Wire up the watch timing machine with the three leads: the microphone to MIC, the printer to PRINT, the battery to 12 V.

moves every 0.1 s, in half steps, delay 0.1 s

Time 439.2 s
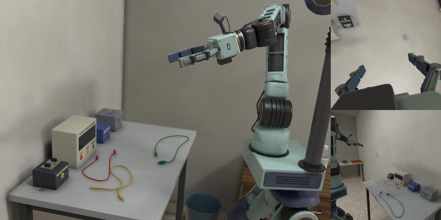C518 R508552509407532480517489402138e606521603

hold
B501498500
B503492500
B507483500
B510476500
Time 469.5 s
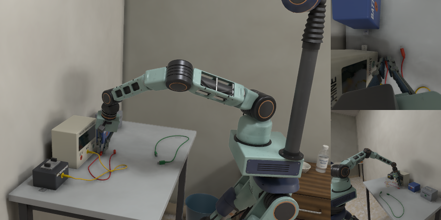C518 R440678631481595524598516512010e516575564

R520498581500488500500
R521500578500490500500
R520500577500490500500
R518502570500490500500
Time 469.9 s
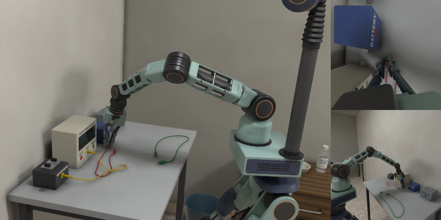C518 R445678648479595521596516521010e514570576

R516502563500492500500
R511502547
R508504533502498499508
R505504516
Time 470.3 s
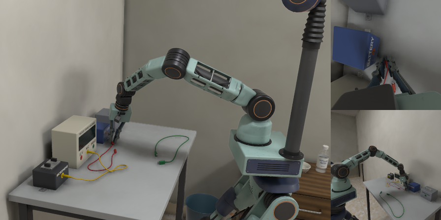C518 R448679661478596520595516525010e514569588

hold
R500500500501500502500
hold
hold
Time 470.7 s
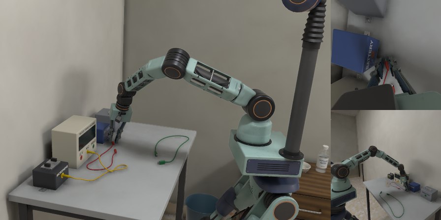C518 R448679662478595521595516526018e513569589

R503474498500498500500e507488491
R510448494500492500500e517466490
R525438483499478503500e533436497
R540446474499462503500
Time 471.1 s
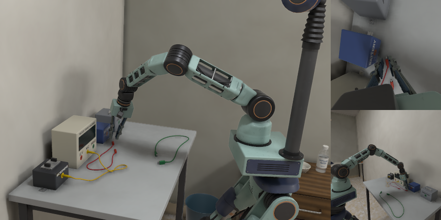C518 R450672661476595520594517531019e515565587

R549460464499450503500
R556474460500446504500
R557484459500446504500
R559488458499444503500
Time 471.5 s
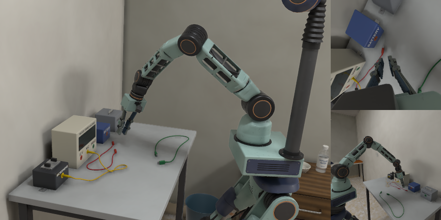C518 R461664653467594509575520563018e527546592

R559490458498442501500
R561492457497442502500e546464535
R561494457497444502500e541472529
R559496458497444502500e534478526
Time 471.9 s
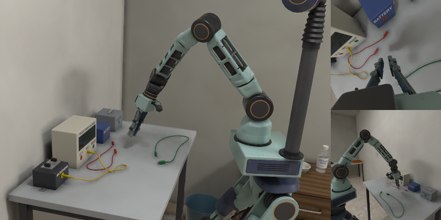C518 R474662643464593493541522588019e540535600

R559498458497444502500e528484523
R561500457497444502500
R561500457494444501500
R560504456494444501500
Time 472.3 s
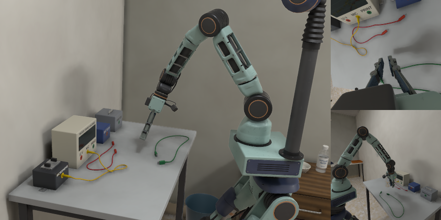C518 R487661633468592477501525597019e547531605

R559510454496448500500
R558516452497454499500
R539530460497472499500
R518540468497488499500
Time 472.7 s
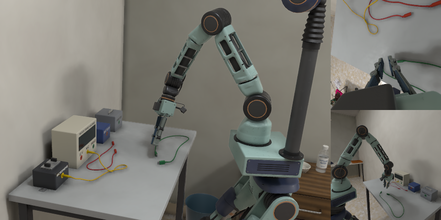C518 R499663624477591465468527591019e550529608

R502538480499496498500
R497530488
R495518496
R496510498
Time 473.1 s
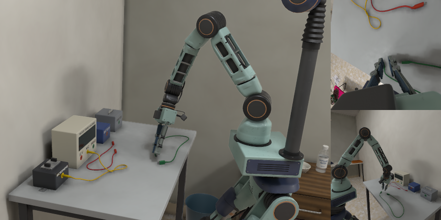C518 R501671619480591463463528589019e545533610

R499506498
hold
R500502500
hold
hold
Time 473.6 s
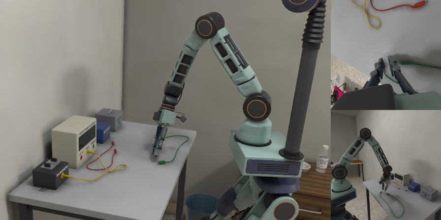C518 R500672619480591463463529589019e544534611

hold
R512508505500498500500
R521518508
R517524506
R510524501
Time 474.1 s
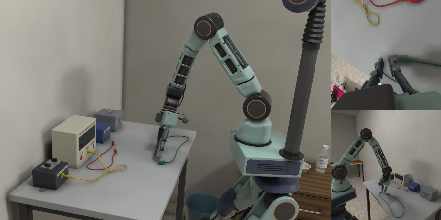C518 R503674620480590462463529588019e544534612

R508514490500498500500
R512504481e500496488
R513500474
R512500472
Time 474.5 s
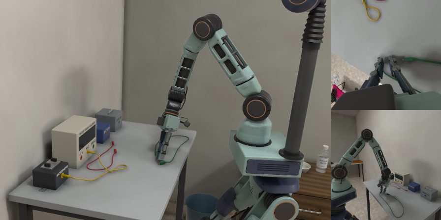C518 R505678617480590462462529588019e542536613

R514500473
R517500478500498500500
R518500480500494500500
R515500482500494500500
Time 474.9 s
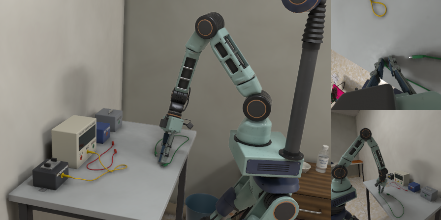C518 R509678612481591462461528588019e544534611

R511500484509494504500
R509502488517494509500
R507502491523496512500
R505504492525498511497
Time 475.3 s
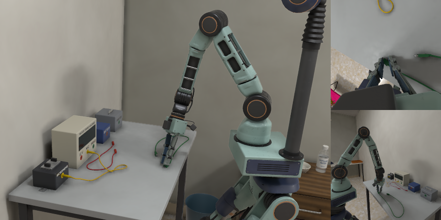C518 R511678609478593469456519588018e547531609

R505504492522498510500
R506506494517498509500
R505508497509500504500
R503510498
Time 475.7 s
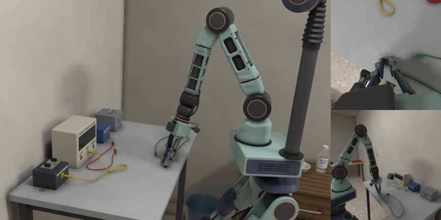C518 R512677608471594484454501589016e553527606

R503514498
R504518500
R504522500
R503526501501500497491
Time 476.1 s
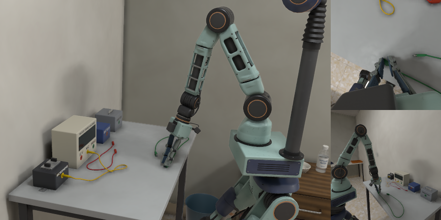C518 R512678607470594484454500589017e553527605

R503526501501500497491
R503526501501500497491
R503526501500500496493
R503526501500500496493
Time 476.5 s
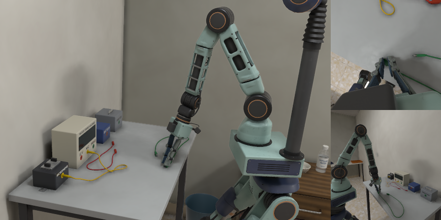C518 R512678607470594484454500589014e552527606

R503528498501502497493
R503528498501502497494
R503528498500502496495
hold
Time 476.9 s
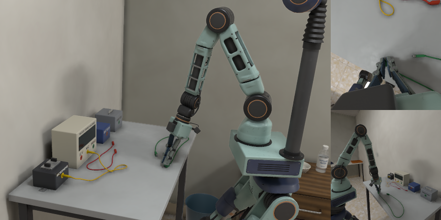C518 R511678608469594484454500589008e552527606

R497502499500500500500
R491502501
hold
R493502500
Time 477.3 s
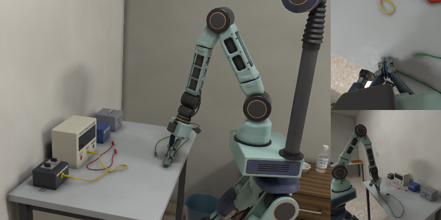C518 R512678608470594484454500589000e553527606

R497502499500500500500
hold
R497502499
hold
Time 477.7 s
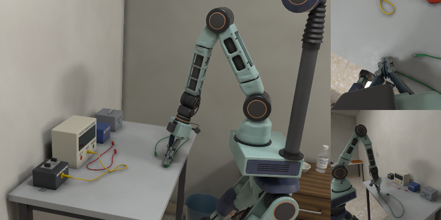C518 R512678608470594484454500589000e553527606

R497502499500500500521
hold
hold
hold
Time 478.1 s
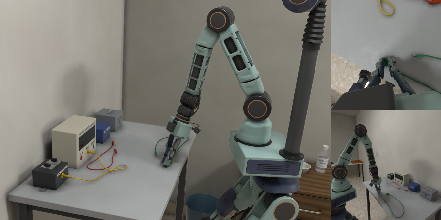C518 R512677608470594484454500589020e553527606

hold
hold
hold
hold
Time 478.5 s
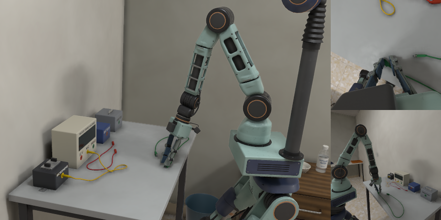C518 R512678607470594484454501589026e553527606

R494486506499500498491
R488468512495502499500
R480462521488504495500
R477468528480506489500
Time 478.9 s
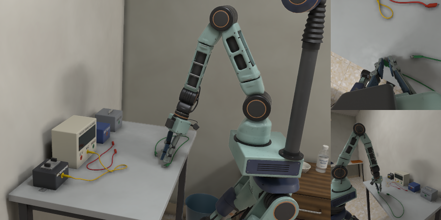C518 R510673609471594481455504589018e556526606

R475476533475508485500
R473482537473508486500
R472490535480506489500
R477502528489504493500
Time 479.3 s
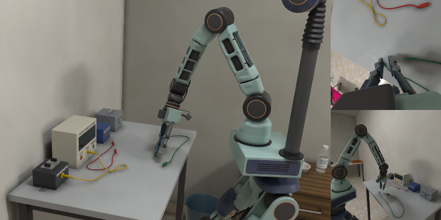C518 R504668617479591465461525589018e552528608

R480512514e472520507
R488520503
R492520495
R495514496
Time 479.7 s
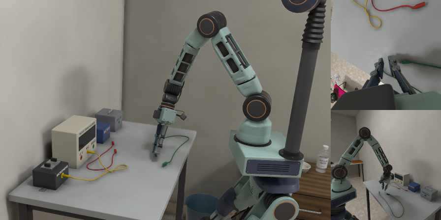C518 R501671619481591462462529588018e546533611

R497508499
R500504500
R500502500
R499502498
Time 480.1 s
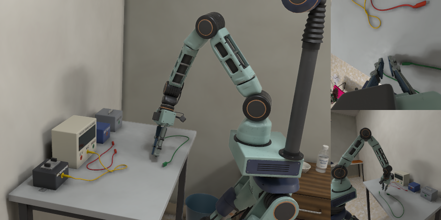C518 R500672619481591463462528588018e545534611

hold
hold
hold
R501488497500498500500
R500478493500494500500
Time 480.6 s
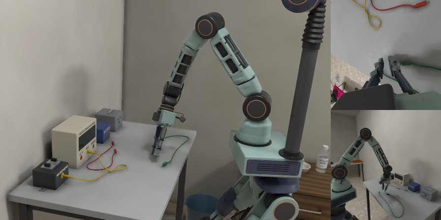C518 R500673619481591463462528588018e545534611

R502482492500484500500
R502494492500472500500
R500498488500462500500
R499500487500456500500
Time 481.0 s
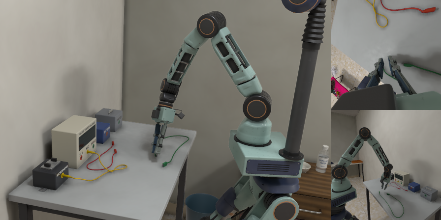C518 R500669617487591460449528581018e546533610

R500500488500454500500
R503500489500456500500
R503500485500466500500
R501504483500476500500
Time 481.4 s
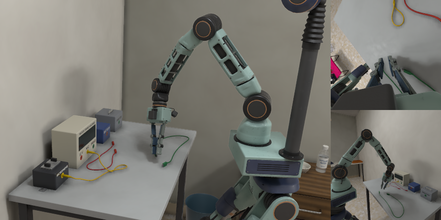C518 R501669614499591458427528562018e542535610

R500510481500486500500
R501516483
R500514488
R500508496
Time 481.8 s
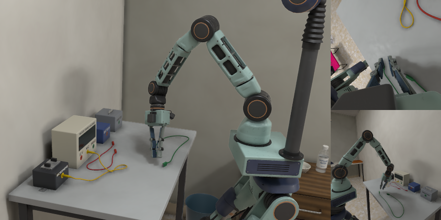C518 R501672610504591458420528553018e540537609

R499506498
hold
R500502500
R500500500
